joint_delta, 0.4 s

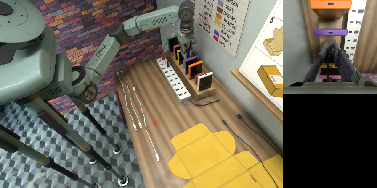R joints -45 106 83 73 77 101 58, 815 73 149, 0 0 -100, -100 -2 0, 21. Torso joints 595. Base. Camera 475 -664 798, 2 66 -75, 94 -27 -20

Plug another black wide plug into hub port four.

R513530485461483532516500 B500500500
